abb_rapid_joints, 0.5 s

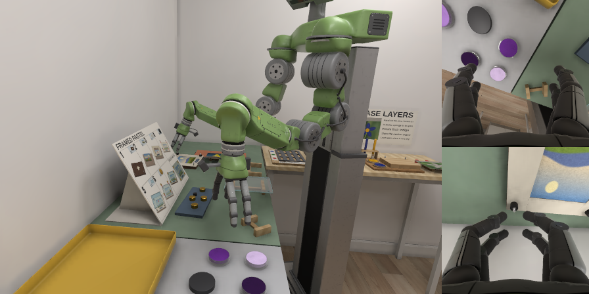R joints 38 15 28 63 159 104 29, 562 -514 63, 39 -6 -92, 15 99 0, 26, tips 18 -21 147, 18 21 146, -18 20 146, -18 -21 146. L joints 31 -27 86 54 61 -149 131, 412 392 139, 0 0 -100, 17 -98 0, 126, tips 18 74 147, 18 -74 147, -18 -74 147, -18 74 147. Torso joints 720. Base. Camera 549 1036 478, -16 -95 -26, -99 15 4
T_ROB_R: MoveAbsJ [38.3,14.7,28.3,63.3,158.9,103.6,29.1], vmax, fine, tool0;
T_ROB_R: g_MoveTo 25.9;
T_ROB_R: Set_thumb [18.1,-21.1,146.6];
T_ROB_R: Set_index [18.4,20.8,146.5];
T_ROB_R: Set_middle [-18.4,20.4,146.3];
T_ROB_R: Set_ring [-18.4,-21.1,146.4];
T_ROB_L: MoveAbsJ [30.7,-26.6,86.4,53.8,61.3,-149.4,130.6], vmax, fine, tool0;
T_ROB_L: g_MoveTo 126.1;
T_ROB_L: Set_thumb [18.4,74.0,146.6];
T_ROB_L: Set_index [18.4,-74.1,146.5];
T_ROB_L: Set_middle [-18.4,-74.1,146.5];
T_ROB_L: Set_ring [-18.4,74.1,146.5];
Set_torso [720.3];
Set_base [0.0,0.0,0.0];

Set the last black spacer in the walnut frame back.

T_ROB_R: MoveAbsJ [29.9,-2.6,40.0,79.4,144.3,122.2,37.7], vmax, fine, tool0;
T_ROB_R: g_MoveTo 26.1;
T_ROB_R: Set_thumb [18.1,-20.5,146.5];
T_ROB_R: Set_index [18.4,21.4,146.4];
T_ROB_R: Set_middle [-18.4,20.6,146.2];
T_ROB_R: Set_ring [-18.4,-21.2,146.3];
